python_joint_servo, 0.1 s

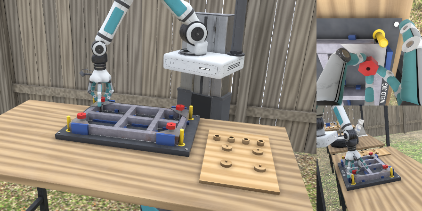R joints 40 35 115 0 30 171, 420 -303 71, 0 0 -100, -85 52 0, 31, tips 0 -24 145, 89 -29 145, 12 19 145, -14 20 146, -94 -31 144. Torso joints 796. Base. Camera 1450 798 597, -76 -55 -35, -59 81 2
arm.servo_j([0.702, 0.613, 2.011, 0.007, 0.517, 2.980])
arm.gripper.move(0.031)
arm.move_thumb(0.000, -0.024, 0.145)
arm.move_index(0.089, -0.029, 0.145)
arm.move_middle(0.012, 0.019, 0.145)
arm.move_ring(-0.014, 0.020, 0.146)
arm.move_little(-0.094, -0.031, 0.144)
torso.move(0.796)
base.move(0.000, 0.000, 0.000)

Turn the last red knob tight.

arm.servo_j([0.697, 0.614, 2.008, -0.001, 0.529, 2.846])
arm.gripper.move(0.018)
arm.move_index(0.090, -0.029, 0.145)
arm.move_middle(0.012, 0.018, 0.145)
arm.move_ring(-0.014, 0.021, 0.146)
arm.move_little(-0.093, -0.031, 0.144)
